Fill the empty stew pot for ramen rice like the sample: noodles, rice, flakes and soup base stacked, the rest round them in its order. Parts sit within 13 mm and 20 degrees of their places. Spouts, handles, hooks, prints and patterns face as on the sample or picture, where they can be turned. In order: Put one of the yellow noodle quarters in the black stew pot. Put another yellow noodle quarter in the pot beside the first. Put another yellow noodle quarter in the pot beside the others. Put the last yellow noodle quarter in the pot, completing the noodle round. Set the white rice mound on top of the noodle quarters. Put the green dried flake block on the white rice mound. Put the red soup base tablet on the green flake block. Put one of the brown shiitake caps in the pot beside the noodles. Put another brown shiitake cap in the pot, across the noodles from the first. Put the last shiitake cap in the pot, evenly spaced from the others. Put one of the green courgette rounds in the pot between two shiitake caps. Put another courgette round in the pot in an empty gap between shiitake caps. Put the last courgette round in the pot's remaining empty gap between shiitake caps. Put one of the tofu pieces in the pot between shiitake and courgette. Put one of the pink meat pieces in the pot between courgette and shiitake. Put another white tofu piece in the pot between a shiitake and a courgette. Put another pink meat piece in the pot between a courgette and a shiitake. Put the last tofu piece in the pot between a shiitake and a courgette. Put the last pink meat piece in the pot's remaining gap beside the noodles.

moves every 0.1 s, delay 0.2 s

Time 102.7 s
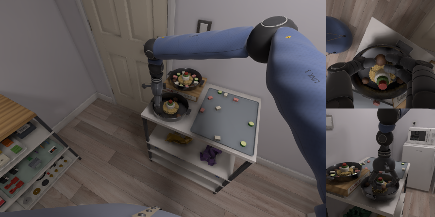C548 R491668409501600499504501600020t500477659i515521660m485519660e574545353

hold
hold
hold
hold
hold
R500499499
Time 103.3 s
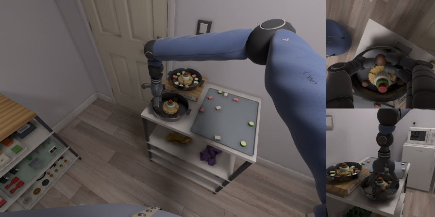C548 R490668409500600500505500600020t500477659i515521660m485519660e575546353

hold
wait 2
R501505500499500509500e524511498
R502512501499500518500e548524492
R506515501499500522500i500496498m500498500
R505514500498500522500
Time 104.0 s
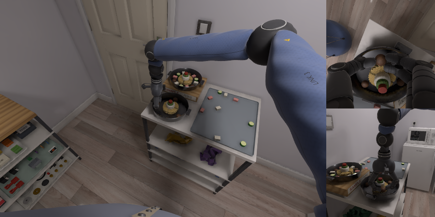C548 R491670410492600499504502600020t500477659i515521660m485519660e585550351

R502513500499500515500
R500511500
R498509500
R499507500
R501504499
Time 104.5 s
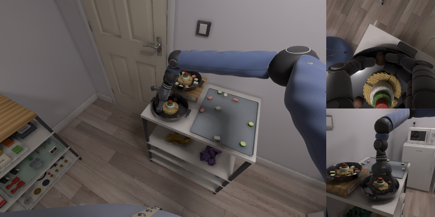C548 R490678410468595497503504600020t500477659i515520660m485518661e598563347

R501502499
hold
hold
R499499500
hold
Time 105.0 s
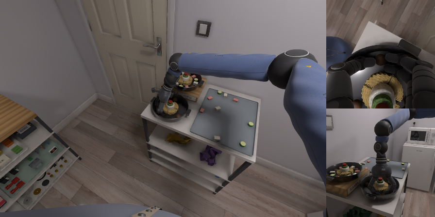C548 R491680410468595497504504600020t500477659i515520660m485518661e599564347

Ri500497499
R499499499t500501500i500499500m500499500
Rt500499500i500501500m500501500
Rt500497500i500502500m500502500
Rt500497500i500503500m500503500
Rt500499500m500505500
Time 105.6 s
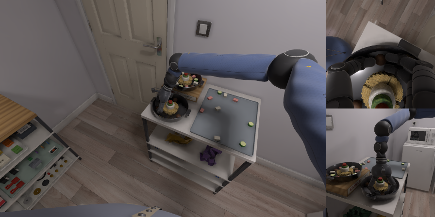C548 R491680410468595497504504600022t500476659i515521660m485519661e599564347

hold
hold
R499498499m500501499
R499492499m500500499
R500484499500500499500
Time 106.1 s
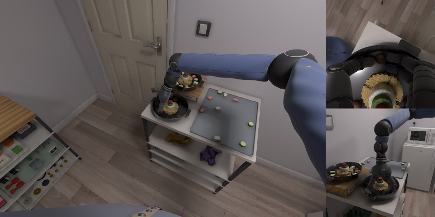C548 R491680410468595497504504600026t500475659i515523660m485524661e599564347

R502474499500501492500e486475506
R505467497500503484500
R511461495501504478500e462449511
R519459494501504477500
R524464493500504484500
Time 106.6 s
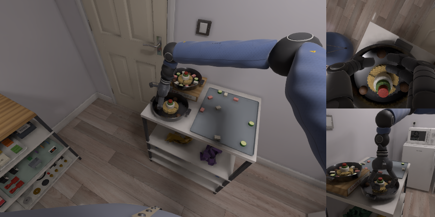C548 R495665409486599499508502600026t500475659i515523660m485524660e591547350

R526473493500504493500e501470497
R523482495500503498500e507471495
R517488496499502499500e506481496
R508495497e504494498
hold
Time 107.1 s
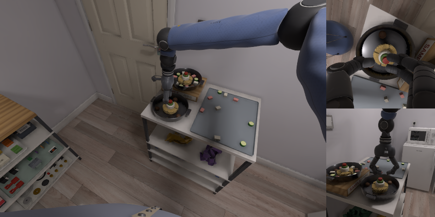C548 R507653407500600500514500599026t500475659i515523660m485524660e590531348

hold
R499498499
hold
hold
R499498499
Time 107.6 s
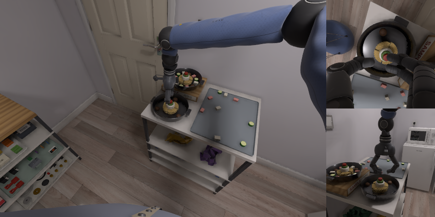C548 R508653406500600499514501599026t500475659i515523660m485524660e591530348

hold
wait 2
Rt500498503i500503503m500502503
Rt500487512i500517513m500516513
Rt500460520i500541520m500541520
Rt500447515i500551515m500551515
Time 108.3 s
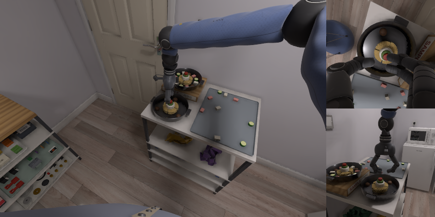C548 R508653406500600499514501599030t500473661i515525662m485525662e591530348

Rt500452505i500543505m500544505
hold
Rt500487497i500515497m500515497
Rt500495498i500508498
Rt500497499
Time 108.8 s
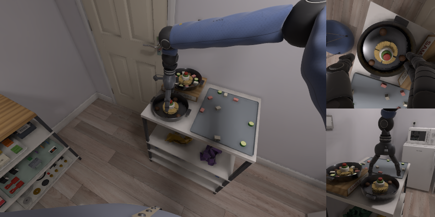C548 R508653406500600499514501599150t500411678i515584680m485584680e591530348

R502499499t500507500i500492500m500491500
R506499498t500512500i500489500m500488500
R511498496i500489500m500489500
R516498495t500509499i500490499m500490499
R522498495t500507499i500490499m500489499
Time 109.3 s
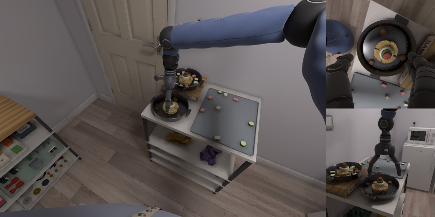C548 R510653406500600499514501599139t500418677i515580679m485579679e594530347

R526498494t500506500i500490500m500489500e523498492
R531498492t500506500i500488500m500488500e527497490
R535499491t500507500i500488500m500487500e530497488
R537500491t500508500i500489500m500488500
R537500491t500509500i500488500m500488500
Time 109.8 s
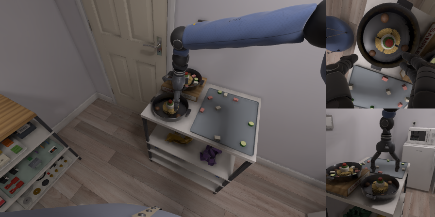C548 R524652403500600499514501599112t500429677i515563678m485562678e607528342

R537500491t500509500i500488500m500488500
R538501491t500509500i500488500m500488500e529499485
R538501491t500509500i500488500m500488500e529499484
R538501491t500509500i500488500m500488500e529499483
R538501491t500510500i500488500m500488500e528501483
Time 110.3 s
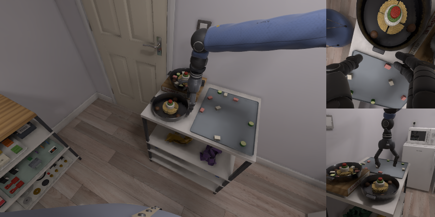C548 R544653398500600499514501599080t500442677i515546678m485544678e624527334

R537501491t500511500i500489500m500495500e527502483
R538502491t500512500i500495500m500495500e527502482
R538503491t500512500i500496500m500496500e525501482
R537503491t500512500e524502482
R537502491t500502499i500496499e526503480
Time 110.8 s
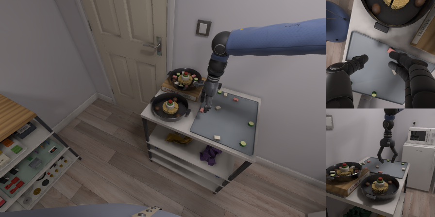C548 R565655394500600499514501599050t500459677i515531678m485532678e638527324

R538503491t500503499i500495499m500496499e525504480
R538503491i500499500m500499500e523503480
R537503491t500506500i500499500m500498500e522503480
R537503491t500506500i500499500m500498500e521503480
R537504491t500502500i500502500m500502500e521504480
